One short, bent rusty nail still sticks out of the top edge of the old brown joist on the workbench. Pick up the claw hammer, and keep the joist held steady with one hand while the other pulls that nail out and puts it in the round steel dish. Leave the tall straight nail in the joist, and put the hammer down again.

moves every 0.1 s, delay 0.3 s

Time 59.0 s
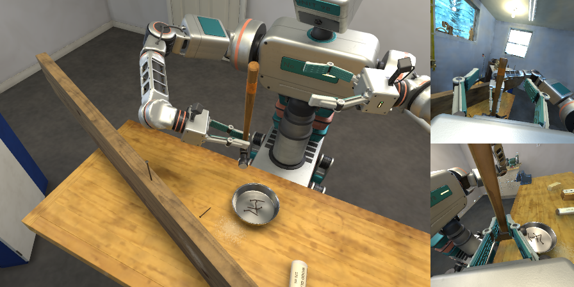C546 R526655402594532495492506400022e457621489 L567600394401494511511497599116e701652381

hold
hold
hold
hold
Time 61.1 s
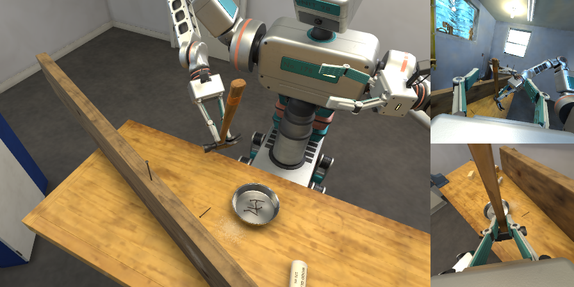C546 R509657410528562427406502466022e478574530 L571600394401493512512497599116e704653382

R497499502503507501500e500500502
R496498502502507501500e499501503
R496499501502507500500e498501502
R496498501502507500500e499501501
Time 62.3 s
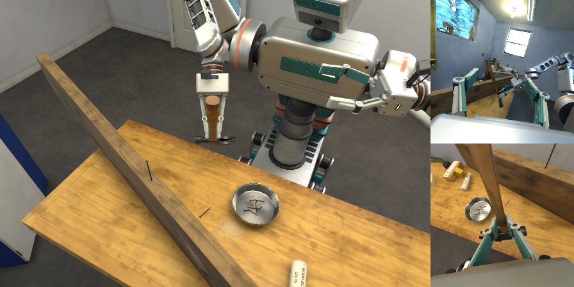C546 R501658413492577437401501514022e481572526 L571600393401494511512497599116e704653382

R482504508512535493500e484517465
R482507508511535491500e484519466
R482510507511535490500e485521467
R482512507510535489500e482526469
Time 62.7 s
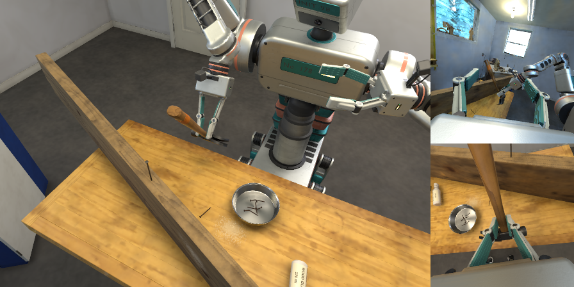C546 R496659414475585453412501548022e477576516 L571600393401494511512497599116e704653382

R482512507510535488500e480530471
R482511507508535488500e475536476
R481511508506535487500e476535483
R481512507505535486500e479530490
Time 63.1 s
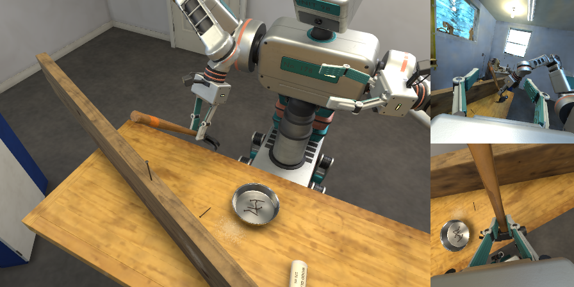C546 R490662416471592475438502578022e472584506 L571600393401494511511497599116e704653382

R481512508504535485500e484523495
R481513507503535485500e486519500
R481515508501535486500e485520505
R480519507499535486500e481524511
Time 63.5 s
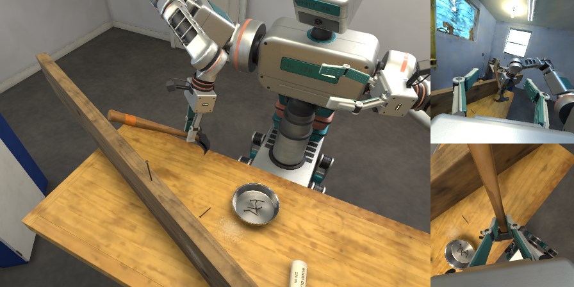C546 R483666418479597492474502597022e465595501 L571600393401494511512497599116e704653382

R481523508497534486500e479527516
R481525508496534485500e479526523
R482527508495534485500e479528526
R484530507493532483500
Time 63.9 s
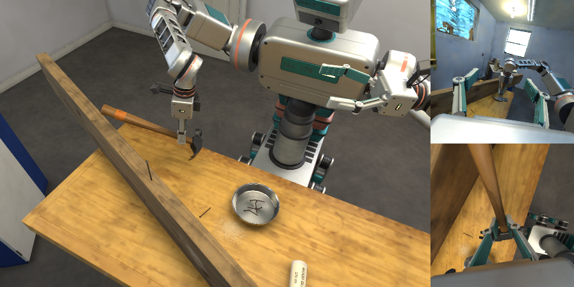C546 R477672421494600499514502599022e459602504 L571600393401494511512497599116e704653382

R488533505490529481500
R493538505488522481500
R496542503489516484500e484536535
R499540502492509489500e492520522
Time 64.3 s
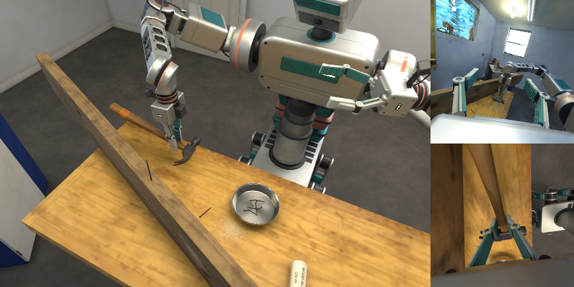C546 R471683423513599490554501584022e451613513 L571600393401494511512497599116e704653383

R501534501e497508509 Le501498500
R502524500e499503502
R501517500e500500499
R501510501e500500499
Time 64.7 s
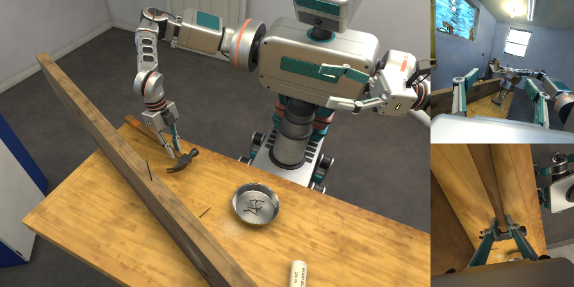C546 R469696424524595479566500575022e447622521 L571600394401494511512497599116e704653382

Re500500500
R500499500
hold
hold
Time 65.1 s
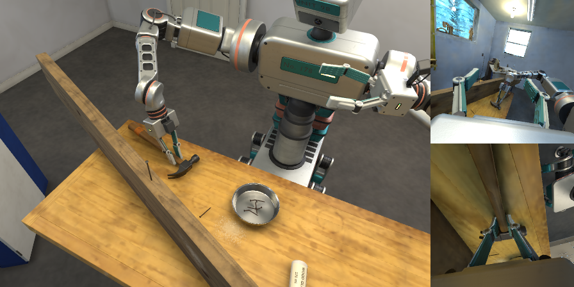C546 R470702424525594478566500575022e447622520 L571600394401494511512497599116e705653382

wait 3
R500497500
hold
hold
R501497500499500499540
R501497501499500499540
R500497501499500500540
R500499501500500500540
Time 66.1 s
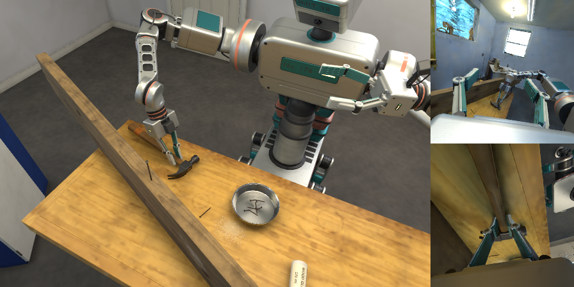C546 R470702424525594478566500575022e447622520 L571600393401494511512497599116e705653382

R500501501501500500539
R500501500
hold
R500500500
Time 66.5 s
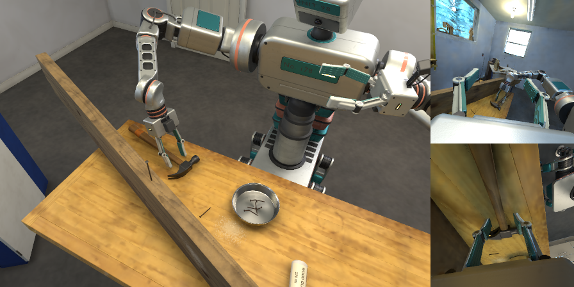C546 R470701424525594477566501575066e447622521 L571600394401494511512497599116e705653383

hold
hold
R499495501
R496485504
R492471507
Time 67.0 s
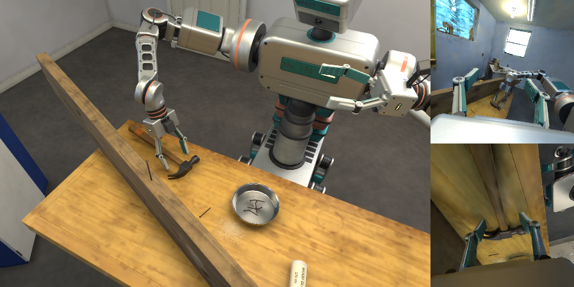C546 R470701424525594478566500575086e447622521 L571600394401494511512497599116e705653382

R488458511
R486448513e503488519
R485443514
R485441514500500500500
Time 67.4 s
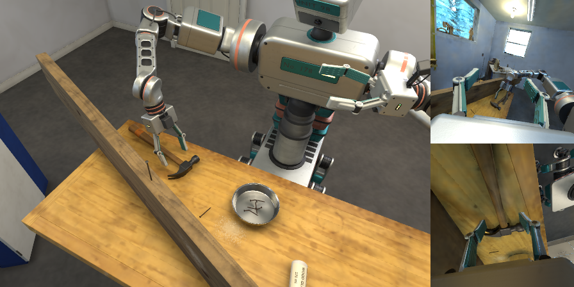C546 R468694425525594478566500575086e447620524 L571600394401494511512497599116e705653382

R485441514
R485442514
R486444514e507484509
R487450513
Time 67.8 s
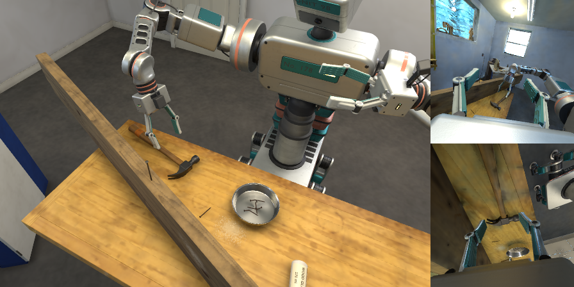C546 R462673431525594477566501575087e449615529 L571600394401494511512497599116e705652383

R490459510
R493471507
R496483504
hold
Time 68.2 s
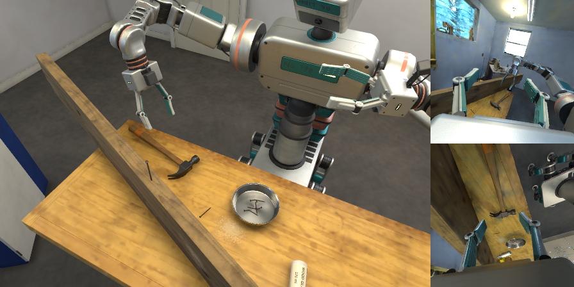C546 R458658434525594477566501575087e451610532 L571600394401494511512497599116e705653383

hold
hold
hold
hold
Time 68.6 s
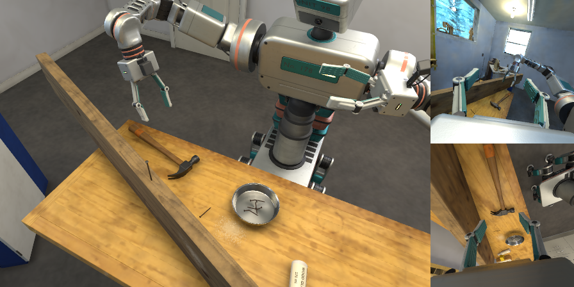C546 R457654435525594477566500575086e452608532 L571600394401494511512497599116e705653383

hold
R500501499
R500502499
hold
R500502500
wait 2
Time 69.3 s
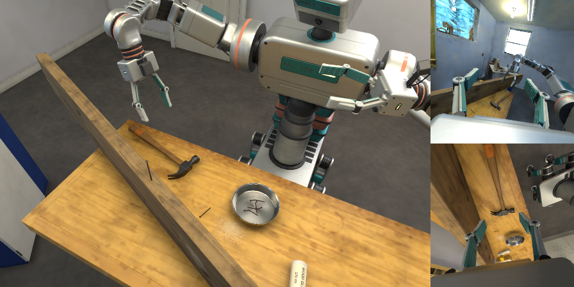C546 R457654435525594477566500575086e452608532 L571600394401494511512497599116e705653383

R500500500
hold
hold
hold
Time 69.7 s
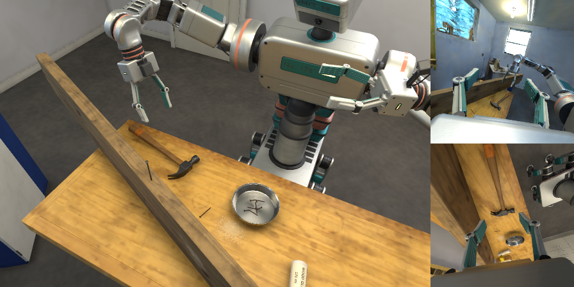C546 R457655435525594478566500575087e452608532 L571600394401494511512497599116e705653383

hold
hold
hold
hold
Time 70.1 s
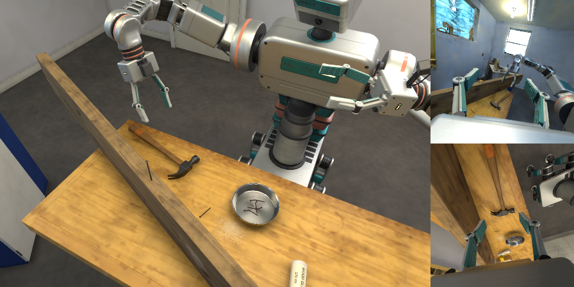C546 R457655435525594477566500575087e452608532 L571600394401494511512497599116e705653383

hold
hold
hold
hold
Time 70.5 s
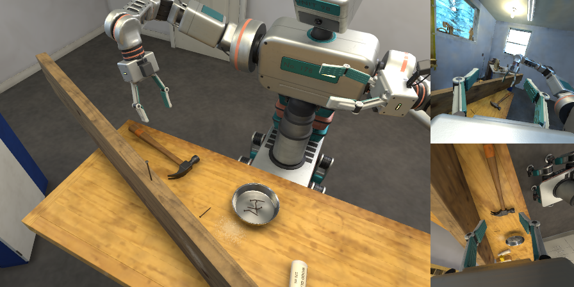C546 R457655435525594477566500575087e452608532 L571600394401494511512497599116e705653383

done
